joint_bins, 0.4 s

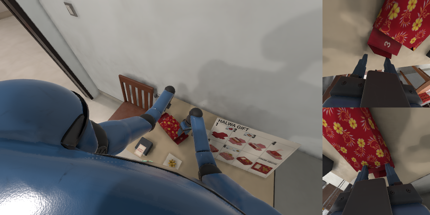R joints -26 17 77 14 -104 -15, 436 15 52, -26 13 -96, 65 -71 -27, 50. L joints -2 30 53 -8 -99 -97, 547 230 37, -27 14 -95, -95 12 29, 50. Torso joints 733. Base. Camera 95 30 866, 49 23 -84, 42 -91 0

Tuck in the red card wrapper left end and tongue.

128 128 127 128 128 128 136 120 139 101 126 131 119 136 128 128 128 128
